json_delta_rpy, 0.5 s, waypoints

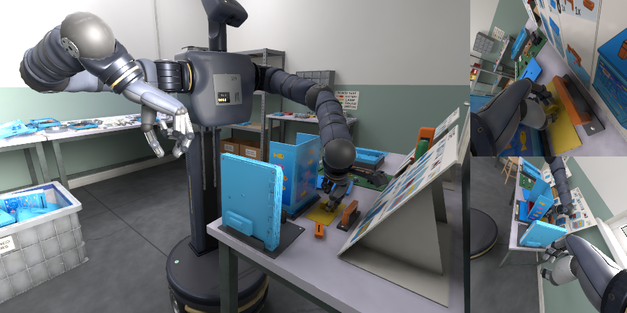R 461 -368 253, 0 0 -100, 28 96 0, 16, tips 15 32 124, 23 62 125, 6 63 125, -10 40 66, -21 39 59. L 546 86 23, -24 -7 -97, 25 -97 1, 20, tips 15 -29 124, 24 -64 126, 7 -65 125, -10 -40 66, -21 -39 60. Base. Camera 914 -519 381, -79 54 -30, 57 82 -1

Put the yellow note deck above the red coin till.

{"right": {"position": {"x": -0.7, "y": -0.2, "z": -0.4}, "grip": 0.17, "thumb": {"thumb_x": -0.1, "thumb_y": -0.1, "thumb_z": 0.0}, "index": {"index_x": 0.0, "index_y": 0.4, "index_z": 0.0}, "middle": {"middle_x": 0.0, "middle_y": 0.5, "middle_z": -0.2}, "ring": {"ring_x": 0.0, "ring_y": -0.1, "ring_z": 0.0}, "little": {"little_x": 0.3, "little_y": 0.1, "little_z": 0.0}}, "left": {"position": {"x": 0.0, "y": 0.6, "z": -1.0}, "grip": 0.08, "thumb": {"thumb_x": 0.1, "thumb_y": -6.0, "thumb_z": 0.0}, "index": {"index_x": 0.1, "index_y": 8.4, "index_z": -0.9}, "middle": {"middle_x": 0.0, "middle_y": 5.9, "middle_z": 0.0}, "ring": {"ring_x": -0.1, "ring_y": 0.2, "ring_z": -0.7}, "little": {"little_x": 0.3, "little_y": 0.0, "little_z": 0.1}}, "base": {"forward": -0.1, "left": 0.0, "turn_left": 0.0}}
